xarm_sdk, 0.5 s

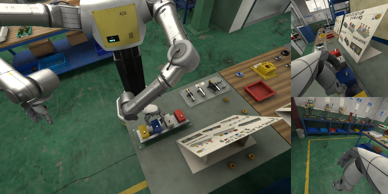R 541 -402 337, 35 -12 -93, -49 -87 -7, 51, tips 13 17 134, 26 84 135, 7 84 136, -11 43 71. L 565 96 100, 34 6 -94, 18 -98 0, 53, tips 13 -16 134, 26 -85 135, 7 -86 135, -11 -44 71. Base. Camera 886 43 880, -55 3 -84, 18 98 -9
right.set_servo_cartesian([541.1, -402.0, 337.0, -175.8, -21.6, -30.7])
right.set_gripper_position(415)
right.move_thumb(13.1, 17.3, 133.7)
right.move_index(26.0, 84.1, 135.5)
right.move_middle(6.8, 84.2, 135.6)
right.move_ring(-10.9, 43.3, 71.3)
left.set_servo_cartesian([564.6, 95.6, 100.1, -179.8, -20.1, 10.1])
left.set_gripper_position(433)
left.move_thumb(13.0, -16.3, 133.7)
left.move_index(26.1, -85.1, 135.5)
left.move_middle(7.0, -85.6, 135.4)
left.move_ring(-10.9, -43.6, 71.2)
base.move(0.0, 0.0, 0.0)

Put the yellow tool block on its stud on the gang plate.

right.set_servo_cartesian([541.0, -402.1, 337.0, -175.9, -21.6, -30.6])
right.set_gripper_position(413)
right.move_thumb(12.9, 17.6, 133.7)
right.move_index(26.0, 84.8, 135.5)
right.move_middle(7.1, 84.5, 135.6)
right.move_ring(-10.9, 43.7, 70.5)
left.set_servo_cartesian([563.7, 95.3, 81.7, -179.7, -20.0, 10.6])
left.set_gripper_position(436)
left.move_thumb(13.3, -16.4, 133.5)
left.move_index(26.0, -85.2, 135.5)
left.move_middle(7.1, -85.0, 135.5)
left.move_ring(-10.9, -43.6, 71.3)
